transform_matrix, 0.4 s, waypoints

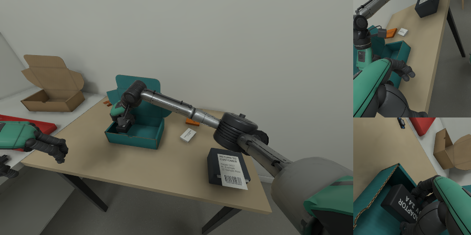R 633 20 77, 28 -19 -94, 47 88 -4, 41, tips 15 18 124, 21 74 125, 4 74 125, -12 74 122, -28 70 109. L 418 213 167, 1 0 -100, -20 98 0, 69, tips 15 -5 124, 24 -89 125, 7 -89 125, -10 -40 66, -22 -39 60. Base. Head -21 29. Camera 167 -32 453, 72 -31 -62, -35 -94 7
right matrix: -0.835 0.473 0.281 0.633 0.433 0.880 -0.193 0.020 -0.339 -0.040 -0.940 0.077; gripper: 0.041; thumb: 0.015 0.018 0.124; index: 0.021 0.074 0.125; middle: 0.004 0.074 0.125; ring: -0.012 0.074 0.122; little: -0.028 0.070 0.109
left matrix: -0.980 -0.198 0.005 0.418 -0.198 0.980 0.000 0.213 -0.005 -0.001 -1.000 0.167; gripper: 0.069; thumb: 0.015 -0.005 0.124; index: 0.024 -0.089 0.125; middle: 0.007 -0.089 0.125; ring: -0.010 -0.040 0.066; little: -0.022 -0.039 0.060
base: 0.000 0.000 0.000
head: -0.360 0.501

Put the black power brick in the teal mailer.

right matrix: -0.835 0.473 0.282 0.633 0.433 0.880 -0.193 0.020 -0.339 -0.039 -0.940 0.028; gripper: 0.026; thumb: 0.013 0.039 0.120; index: 0.021 0.062 0.123; middle: 0.005 0.066 0.123; ring: -0.012 0.071 0.121
left matrix: -0.980 -0.198 0.006 0.418 -0.198 0.980 0.001 0.213 -0.006 0.000 -1.000 0.167; middle: 0.007 -0.089 0.126; ring: -0.010 -0.041 0.066; little: -0.021 -0.039 0.060
head: -0.359 0.501
